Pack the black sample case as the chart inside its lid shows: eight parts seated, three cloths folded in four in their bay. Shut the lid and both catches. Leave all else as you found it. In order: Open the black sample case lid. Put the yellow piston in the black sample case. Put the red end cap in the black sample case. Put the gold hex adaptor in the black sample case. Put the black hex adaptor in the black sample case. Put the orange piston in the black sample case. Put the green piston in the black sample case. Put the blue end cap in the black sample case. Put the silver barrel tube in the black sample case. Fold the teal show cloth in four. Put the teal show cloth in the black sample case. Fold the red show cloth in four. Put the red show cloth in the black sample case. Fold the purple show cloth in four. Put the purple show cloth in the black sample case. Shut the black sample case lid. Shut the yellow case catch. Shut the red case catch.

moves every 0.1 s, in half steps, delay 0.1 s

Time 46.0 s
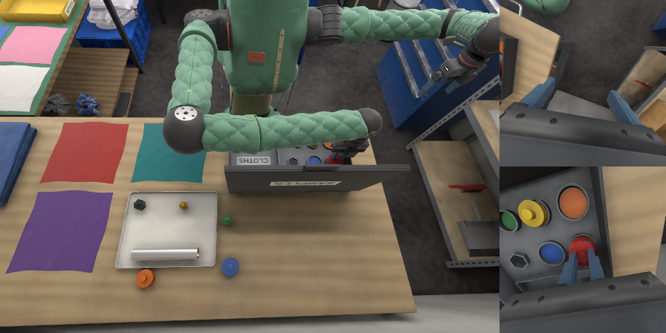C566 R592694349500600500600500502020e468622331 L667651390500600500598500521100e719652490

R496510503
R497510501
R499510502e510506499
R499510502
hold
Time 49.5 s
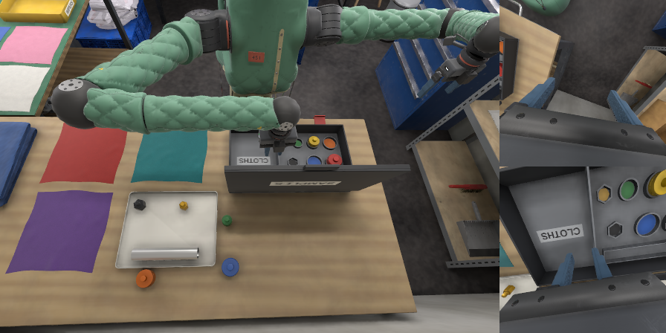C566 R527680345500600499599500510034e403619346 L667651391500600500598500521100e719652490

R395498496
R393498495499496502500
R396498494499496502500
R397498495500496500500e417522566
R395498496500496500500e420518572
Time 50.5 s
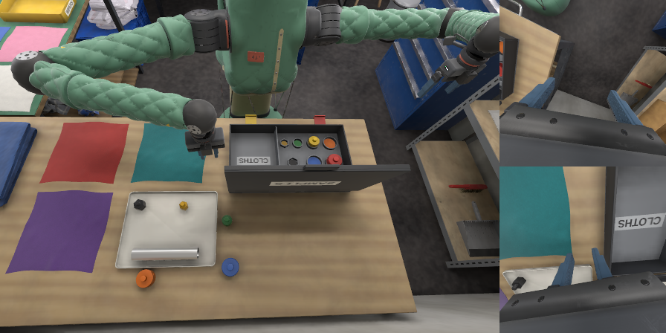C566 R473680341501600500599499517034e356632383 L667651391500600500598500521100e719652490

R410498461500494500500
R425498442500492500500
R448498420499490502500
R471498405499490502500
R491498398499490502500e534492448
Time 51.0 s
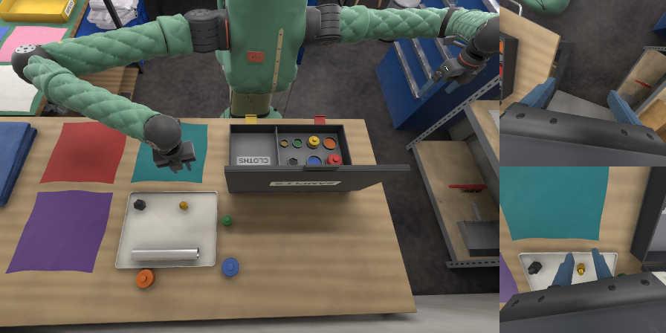C566 R454680327500600500597500524034e348637395 L667651391500600500598500521100e719652490

R497504400500490500500e539490444
R502524419498492499500e535498451
R501546436497494501500
R501560466
R501560487
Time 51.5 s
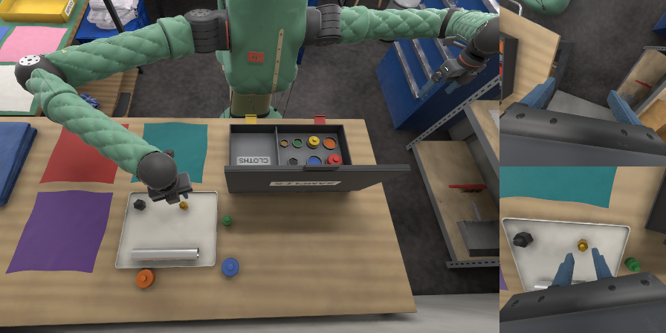C566 R453687305500600501595500531034e354637385 L667651390500600500598500521100e719653490

R500552500
R499540502
R499528502
R499516502
hold
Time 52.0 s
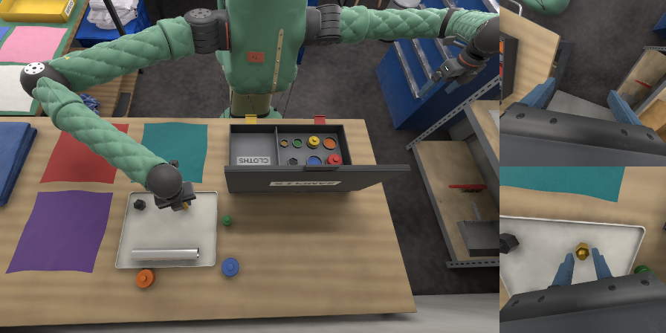C566 R454698304500600500595500531034e355641383 L667651390500600500598500521100e719653491

hold
hold
R499498502500500500492
hold
hold
R497498501500500500492
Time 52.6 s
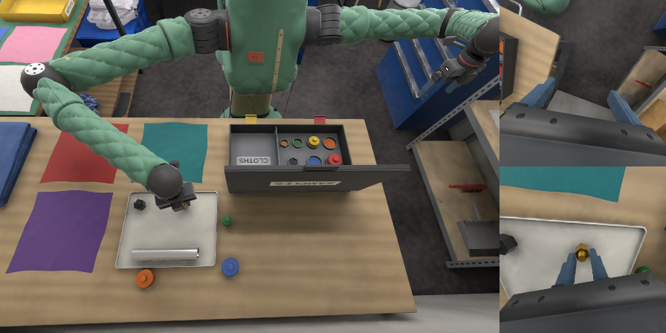C566 R454699304500600500595500531026e355642383 L667651390500600500598500521100e719653491

hold
R499498502500500500492
hold
R499498502498500499494
hold
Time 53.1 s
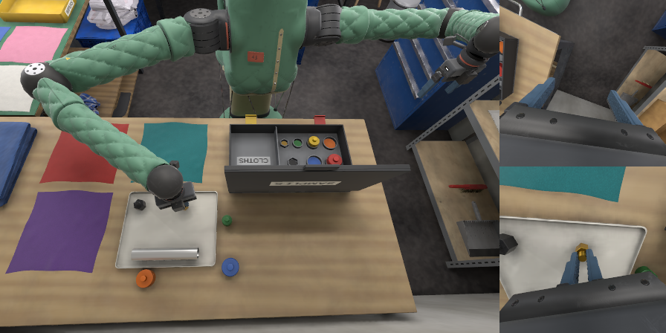C566 R454699304500600500595500531015e355642383 L667651390500600500598500521100e719653490

R496498503501500498494
hold
R499498502500500500500
hold
R499496502
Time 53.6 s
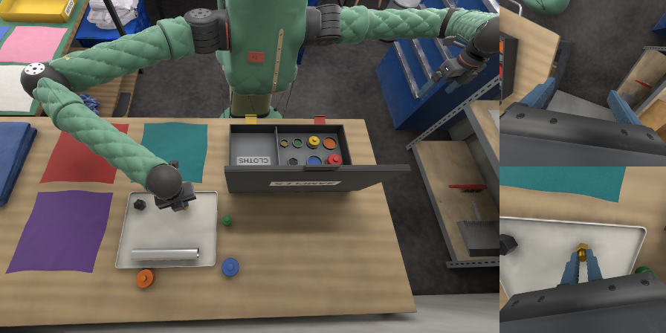C566 R454699304500600500595500531015e355642383 L667651390500600500598500521100e719653491

R497484501
R498468503e505486496
R498446520e500476504
R499430543500502500500
R498438570500506500500
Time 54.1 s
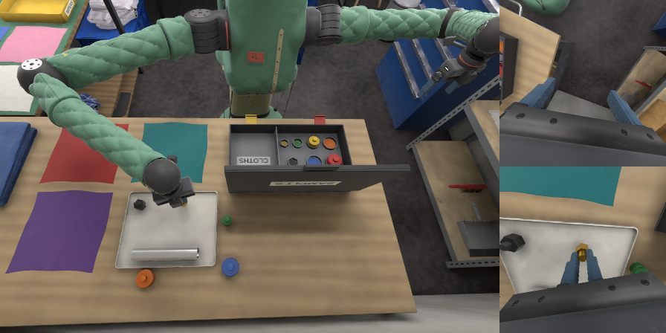C566 R454691307500600500595500531015e354639384 L667651390500600500598500521100e719653490

R497454588500508500500
R498464598500508500500
R503466600503506499500
R520468599503508499500e486488524
R538474592503508499500
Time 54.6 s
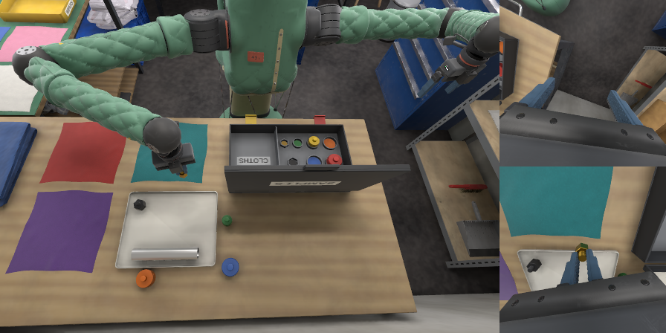C566 R454680330500600500597500525015e348638395 L667651391500600500598500521100e719653490

R562478578500508500500
R579486563500508500500
R593492547502508501500
R598496539501506498500e559468423
R601498536501506498500e568462419
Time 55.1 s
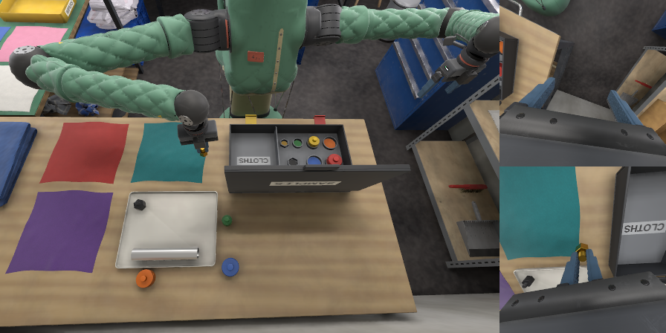C566 R473677346499600500598501518015e352633388 L667651390500600500598500521100e719652490

R599496535501506498500
R599496533501506498500
R596498533499506497500
R596498533500508500500e587472423
R598498534500508500500e597464426
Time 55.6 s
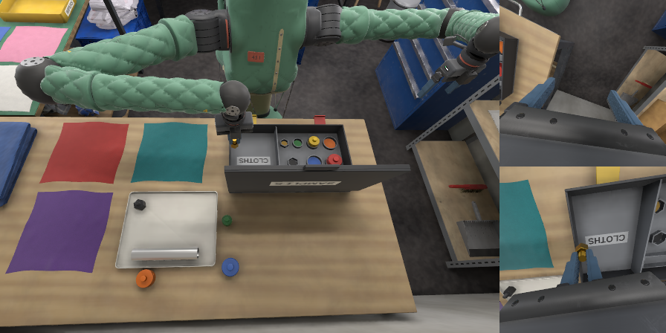C566 R499677355500600500599500512015e371624368 L667651390500600500598500521100e719652490

R600498534500506500500
R598498534499506497500
R596496533499506497500
R594496532501506498500e608476446
R599500533501506498500e616476448
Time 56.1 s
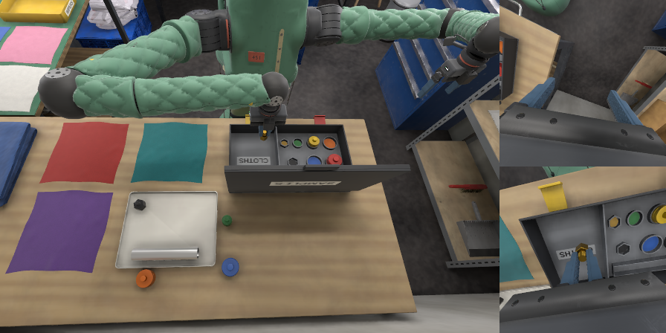C566 R525677364500600500600500506015e397616351 L667651390500600500598500521100e719652490

R594508532500506500500e612484453
R577534527498506499500e597504458
R554558519e572524465
R526568510e542538473
R504558505501500498500e519538483
